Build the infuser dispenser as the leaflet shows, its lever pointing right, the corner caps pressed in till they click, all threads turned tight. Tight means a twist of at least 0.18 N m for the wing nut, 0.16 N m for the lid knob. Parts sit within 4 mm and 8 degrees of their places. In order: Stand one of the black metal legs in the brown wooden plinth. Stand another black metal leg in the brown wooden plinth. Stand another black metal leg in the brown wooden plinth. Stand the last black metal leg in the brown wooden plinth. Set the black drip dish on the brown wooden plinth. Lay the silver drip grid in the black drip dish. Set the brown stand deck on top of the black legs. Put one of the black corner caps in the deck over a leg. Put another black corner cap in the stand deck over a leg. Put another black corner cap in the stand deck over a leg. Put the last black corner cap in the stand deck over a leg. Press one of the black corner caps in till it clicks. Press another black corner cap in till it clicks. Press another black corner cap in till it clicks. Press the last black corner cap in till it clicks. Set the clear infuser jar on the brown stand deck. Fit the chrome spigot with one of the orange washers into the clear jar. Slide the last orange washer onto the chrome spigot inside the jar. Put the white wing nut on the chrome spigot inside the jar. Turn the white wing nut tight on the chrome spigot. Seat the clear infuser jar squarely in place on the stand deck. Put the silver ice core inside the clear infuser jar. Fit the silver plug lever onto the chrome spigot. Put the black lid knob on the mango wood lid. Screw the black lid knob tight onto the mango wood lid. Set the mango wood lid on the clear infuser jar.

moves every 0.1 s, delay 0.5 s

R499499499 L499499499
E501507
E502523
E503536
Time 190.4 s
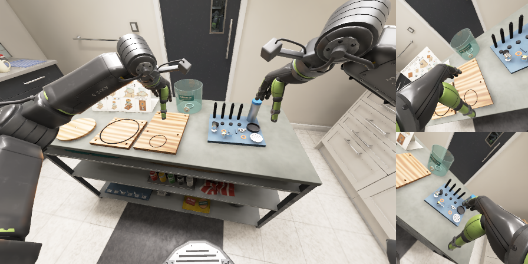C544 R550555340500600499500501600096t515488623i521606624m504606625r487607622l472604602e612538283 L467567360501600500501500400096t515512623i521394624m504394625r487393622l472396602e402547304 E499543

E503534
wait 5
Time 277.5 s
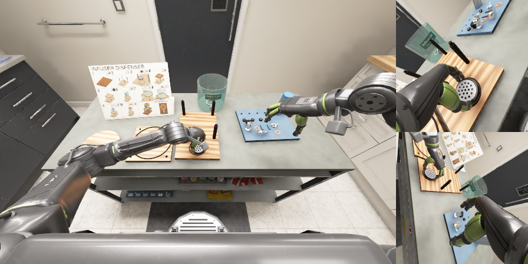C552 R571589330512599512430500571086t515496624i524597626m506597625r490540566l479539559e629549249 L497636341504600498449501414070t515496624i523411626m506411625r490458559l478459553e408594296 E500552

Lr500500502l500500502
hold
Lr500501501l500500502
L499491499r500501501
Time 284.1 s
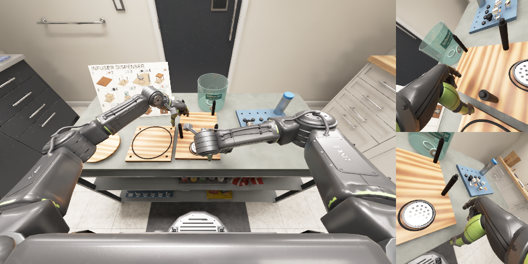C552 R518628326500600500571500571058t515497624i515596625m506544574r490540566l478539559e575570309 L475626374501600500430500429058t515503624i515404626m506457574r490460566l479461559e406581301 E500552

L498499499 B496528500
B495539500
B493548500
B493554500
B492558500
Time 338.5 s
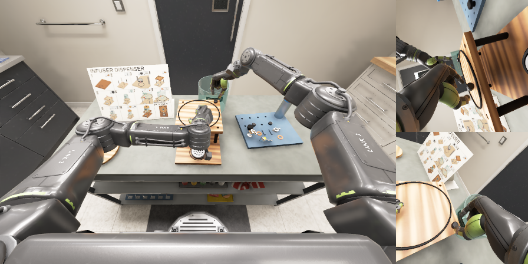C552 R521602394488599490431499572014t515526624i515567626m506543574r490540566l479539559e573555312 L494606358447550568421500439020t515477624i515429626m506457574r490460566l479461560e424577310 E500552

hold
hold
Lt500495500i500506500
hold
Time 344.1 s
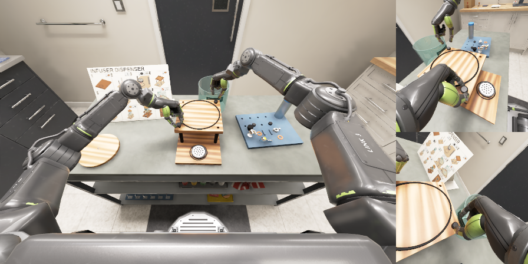C552 R521602394488599490431499572014t515526624i515567626m506543574r490540566l479539559e573555312 L476609352534586463426500432008t515470624i515439625m507455563r490457556l478458551e397584294 E500552

Lt501493498i501507498
Lt500497499i500502499
Lt500501500i500499500
Lt500503500i500497500
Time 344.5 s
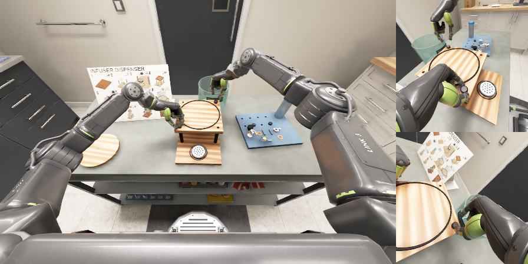C552 R521602394488599490431499572014t515526624i515567626m506543574r490540566l479539559e573555312 L476611352534586463426500432008t515470624i515439625m507455563r490457556l478458551e397585294 E500552

Lt500504500i500496500
Lt500503500
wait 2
L501498499t499502501i499497501
R499499496501498499500 L501491499
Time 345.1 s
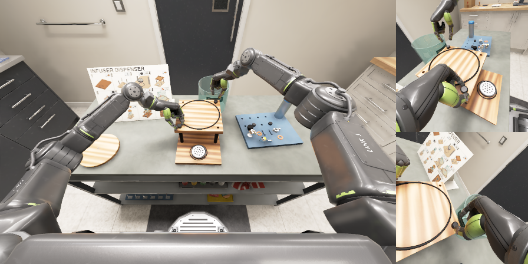C552 R521602394488599490431499572014t515526624i515567626m506543574r490540566l479539559e573555312 L476611352534586463426500432011t515472624i516437625m507455563r490457556l478458551e397585294 E500552

R498499493502496499500 L502482501500498501500i499497501
R497498490503495499500 L506481509502491503500t500498500i500497500m500500502r500501502l500501501
R497498487503494498500 L511486516504483506500i500499500r500503503l500502504
R496499486504492498500 L515491521505478509500m500501507r500502507l501503504
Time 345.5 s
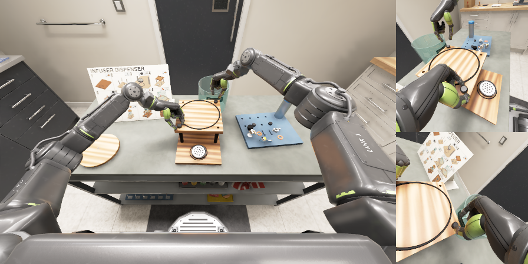C552 R521602394488599490431499572014t515526624i515567626m506543574r490540566l479539559e573555312 L476611352534586463426500432014t516474624i516436625m507455563r490457556l478458551e397585294 E500552

R496499487504492499500 L517494525506475510500m500501504l501501505
R496499487504492499500 L517496527506474510500m500502505r500500503
R496499487503492498500 L517496527506474510500m500501504r500500502l500500503
R496499487503492498500 L518495527506474510500r500500502
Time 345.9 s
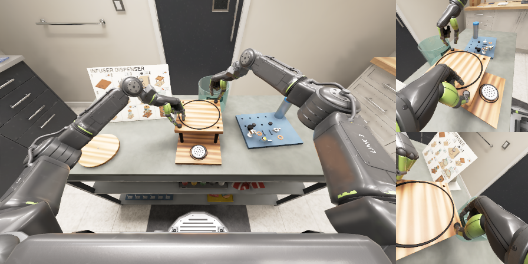C552 R520602390491599493426498567014t515526624i515567626m506543574r490540566l479539559e577555311 L478605356534589469436498423015t515474625i515432626m507455565r490458558l478459552e398581296 E500552

R496499487504493498500 L518496526507475509500l500500502
R496499489503494499500 L515496522506478508500m499499502r500500502e533490517
R497499492502496499500 L510497516504483507500l501500501
R498498495501498499500 L505498508502491504500
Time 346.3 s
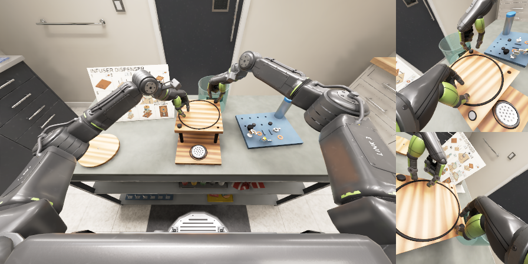C552 R517602385494600498418496556014t515526624i515567626m506543574r490540566l479539559e580556310 L485603369527596490473498404014t515473625i515432626m507458571r490459563l478461557e405577303 E500552

L501500502501497501500
hold
hold
R499499499
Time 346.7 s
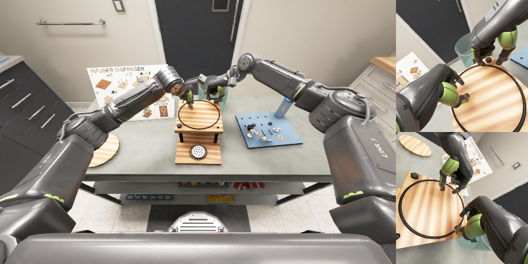C552 R516602382496600502414496550014t515526624i515567626m506543574r490540566l479539559e582556309 L490602378518598503499503400014t515473625i515432626m506457573r490459565l478461559e418574310 E500552

L500499498
B500498500
B500492500
B500483500
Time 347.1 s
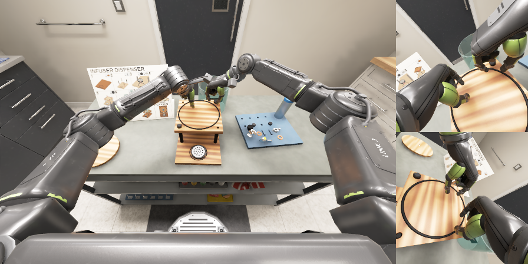C552 R516602381497600502413496550014t515526624i515567626m506543574r490540566l479539559e583556309 L491602379517598504502504400014t515473625i515432626m506457574r490459566l479461559e420573310 E500552

B501473500
B501464500
B501457499
B501450499
B501445500
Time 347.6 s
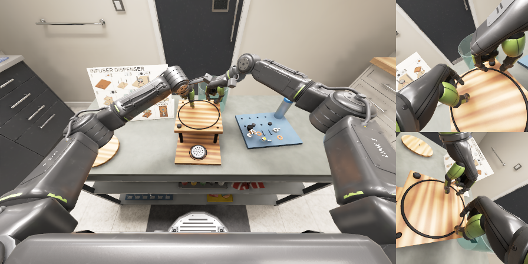C552 R516602381497600502413496550014t515526624i515567626m506543574r490540566l479539559e585556309 L491603379518598504502504400014t515473625i515432626m506457574r490459566l479461559e422574310 E500552

B501441500
B501440500
B501438499
B501438500
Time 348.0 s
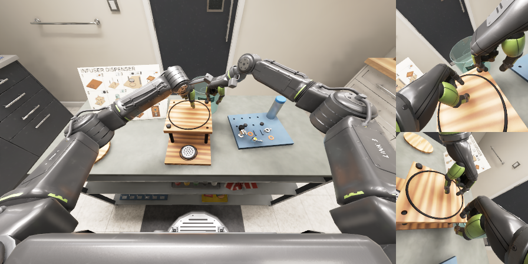C552 R516602381497600502413496550014t515526624i515567626m506543574r490540566l479539559e586556309 L492603379517598504502504400014t515473625i515432626m506457574r490459566l479461559e423574310 E500552

B501440500
B501444500
B501448499
B501453500
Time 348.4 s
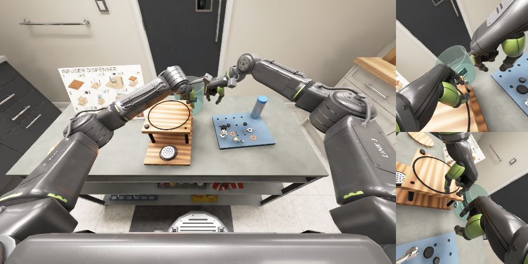C552 R516602381497600502413496550014t515526624i515567626m506543574r490540566l479539559e586556309 L491602379517598504502504400014t515473625i515432626m506457574r490459566l479461559e423574310 E500552

B501460500
B501468500
B500477499
B500486500
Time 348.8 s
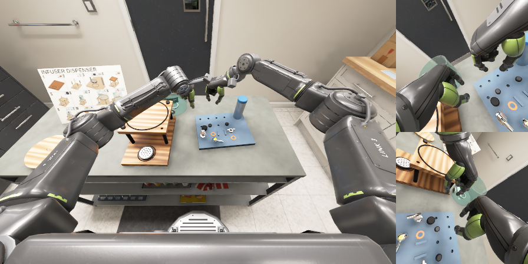C552 R516602381496600502413496550014t515526624i515567626m506543574r490540566l479539559e584556309 L491603379517598504502504400014t515473625i515432626m506457574r490459566l479461559e421574310 E500552

hold
hold
hold
hold
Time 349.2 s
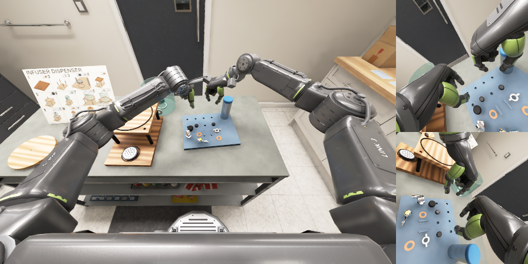C552 R515602381496600502413496550014t515526624i515567626m506543574r490540566l479539559e582556309 L490603379517598504502504400014t515473625i515432626m506457574r490459566l479461559e419574310 E500552

hold
hold
hold
hold
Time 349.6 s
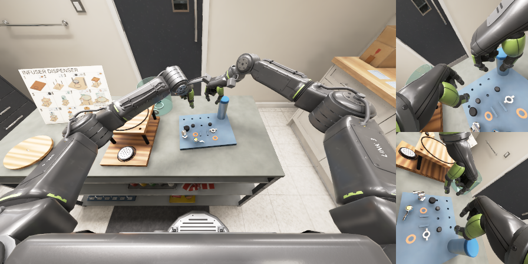C552 R515602381497600502413496549014t515526624i515567626m506543574r490540566l479539559e582556309 L490603379517598504502504400014t515473625i515432626m506457574r490459566l479461559e419574310 E500552

hold
R499518498t500495500i500505500 L499517498t500505500i500496500
R499537498 L499535497
R499547497 L499544497
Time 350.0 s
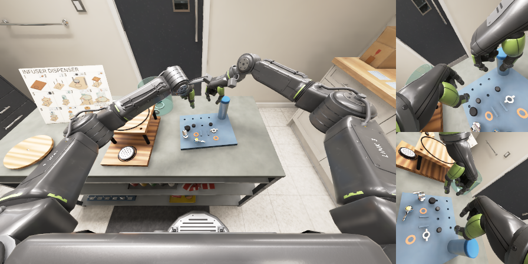C552 R516602381496600502413496550014t515526624i515567626m506543574r490540566l479539559e582556309 L491603379517598504502504400014t515473625i515432626m506457574r490459566l479461559e419574310 E500552

R499544498 L499541498500501500500
R499545497e492522499 L499542497
R499541497e491520499 L499539497
R499525498e493513499 L499524497
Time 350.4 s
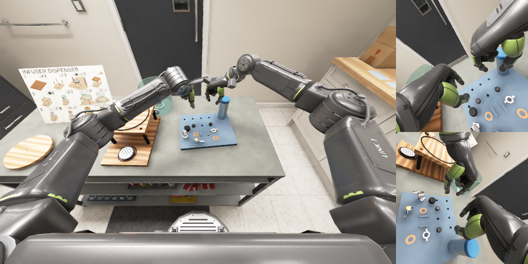C552 R516608381497600502413496550018t515524624i515570626m506543574r490540566l479539559e582560309 L491608379517598504502504400017t515476625i515430626m506457574r490459566l479461559e419578309 E500552

hold
hold
hold
L500499499
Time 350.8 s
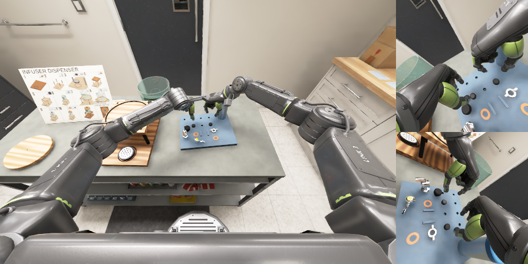C552 R515627381497600502413496549022t515521624i515572626m506543574r490540566l479539559e580569308 L490626378517598504501503400021t515478625i515428626m506457574r490459566l479461559e419586305 E500552

hold
hold
L499499500
hold
L500498499
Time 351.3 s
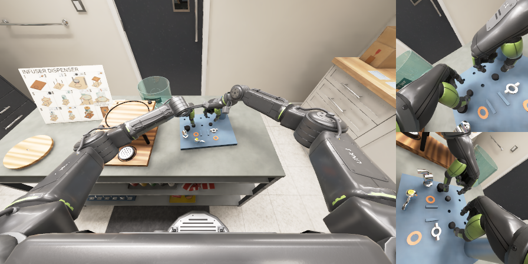C552 R515632381497600502413496549022t515521624i515572626m506543574r490540566l479539559e579570308 L490630378517598504501504400021t515478625i515428626m506457574r490459566l479461559e419587304 E500552

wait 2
R500509498 L500508499
R501518498 L501518498501500500500e503505498
R500521498 L501521498
R499517499501500501500 L500517499
R499514498 L500514499
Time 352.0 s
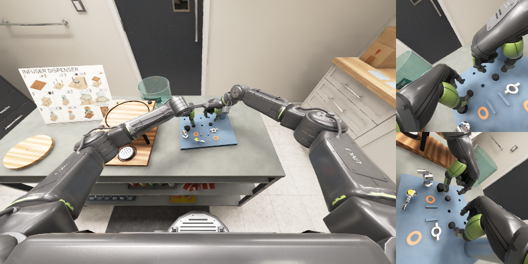C552 R515632381497600502413496549022t515521624i515572626m506543574r490540566l479539559e579570308 L490630378517598504501504400021t515478625i515428626m506457574r490459566l479461559e420587305 E500552

R500510499 L499511499
R500505499 L500506499
hold
L500499499
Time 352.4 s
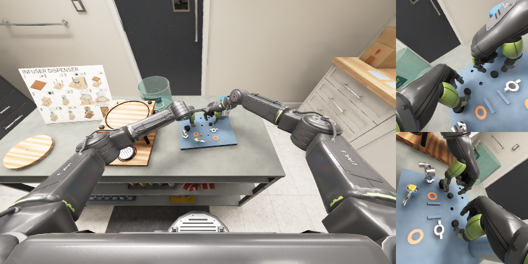C552 R516639380497600502413496549022t515521624i515572626m506543574r490540566l479539559e577575307 L491637378517598505501504400021t515478625i515428626m506457574r490459566l479461559e421589303 E500552

hold
Rt500506500i500494500 Lt500494500i500507500
hold
Ri500494500 Lt500494500i500508500
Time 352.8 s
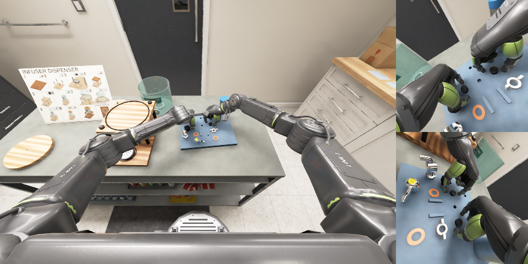C552 R516642381496600503413495549022t515521624i515572626m506543574r490540566l479539559e576577307 L491641378517598505501505400021t515478625i515428626m506457574r490459566l479461559e421591303 E500552

Rt500506500i500494500 Lt500495500i501508500
Rt499506500i500494500 Lt500495500i500503499
Ri500493500 Lt500496500
Rt500506500i501493500
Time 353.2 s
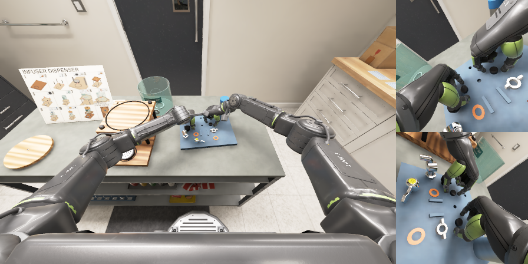C552 R516642381496600502413496549018t515522625i515568626m506543574r490540566l479539559e576577307 L491641378517598505501505400015t515474625i515433626m506457574r490459566l479461559e421591303 E500552

Rt500507499i501497499 Lt500496499i501509499
Rt500505499i500499499 Lt501492497i502513497m500500497r500500497l500500498
Rt500507498i501492498r500500499 Lt500491497i502515496
Rt501510497i502487496m500500497r500500497l500500498 Lm500500497r500500497l501500497
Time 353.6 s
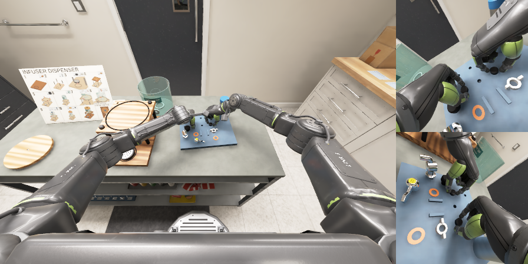C552 R516642381496600502413496549011t515527625i515562626m506543574r490540566l479539559e576577307 L491641378517598505501505400009t515470625i515436626m506456574r490459566l479461559e421591303 E500552

Rt500512497i502486496l501500497 Lt501490497m500500497r500500497
Rt501513497m500500497r500500497 Lm500500497l501499498
Rm500500497r500500497l501501498 Lm500500497r500500497l500500498
Rm500500497l501500498
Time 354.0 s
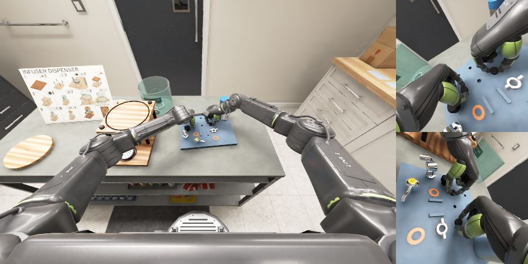C552 R516642381496600502413495549009t515528625i516560626m506543574r490540566l479539559e576577307 L491641378517598505501505400007t515469624i515438626m506456571r490459563l479461557e421591303 E500552

Rm500500497r500500497l500500498 Lm500500497r500499497l500500498
R500501498
R500499498m500500497r500501497l500500498 L499497498
R500497498 L499495498m500500497r500499498l500499498
R500495498m500500497r500501498l500501498 L499494499
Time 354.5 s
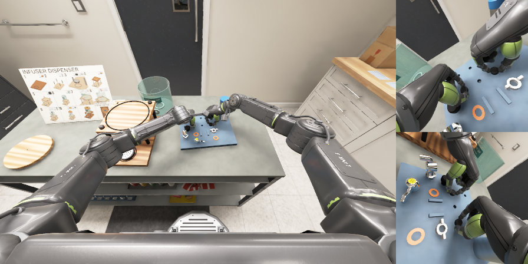C552 R516642381496600502413495549009t515528625i516559626m507544570r490540562l479540556e576577307 L491641378517598505501505400007t515469624i515438626m506456568r490459560l479460555e421591303 E500552

R500494498 L500495499
R500495499m500501498r500501498 Lt500496499i501505498m500499499r499499499l500499500
L500499499i500503499m500499501r499500501
Rm500501498r500501499l500501499
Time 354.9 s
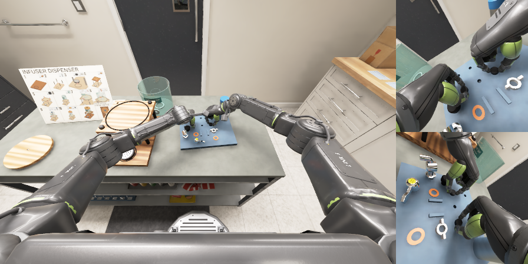C552 R516642380496600502413495549009t515528625i516559626m507544567r490540559l479540553e576577307 L491640378517598505501505400005t516468624i515439626m506456566r490459558l479460553e421590303 E500552

Li500502500m500500503r500500502l501500502
Lt500498500m500501501r500500501l500500501
Rr499501499 L499501499t500499500i500501500m500500499r500500499
L499502499t500502500i500499499l500500499
